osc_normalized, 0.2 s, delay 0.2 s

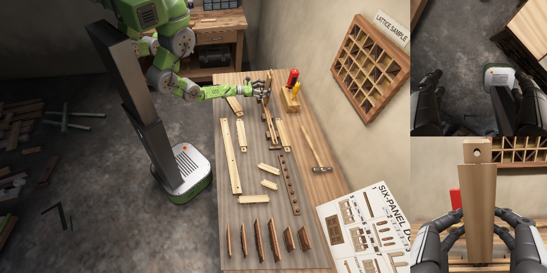R 545 -350 183, 77 -64 -1, -64 -77 0, 41, tips 18 -28 145, 18 29 146, -18 29 146, -18 -27 145. L 426 315 231, 0 0 -100, 0 -100 0, 126, tips 18 74 147, 18 -74 147, -18 -74 147, -18 74 147. Base. Camera -324 -901 989, 35 51 -78, 76 -64 -8

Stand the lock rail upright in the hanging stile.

[0.000, -0.001, -0.070, 0.000, 0.000, 0.000, 0.58, 0.000, 0.000, 0.000, 0.000, 0.000, 0.000, 0.000, 0.000, 0.000, 0.000, 0.000, 0.000, 0.000, 0.000, 0.000, 0.000, 0.000, 0.000, -1.00, 0.000, 0.000, 0.000, 0.000, 0.000, 0.000, 0.000, 0.000, 0.000, 0.000, 0.000, 0.000, 0.000, 0.000, 0.000]
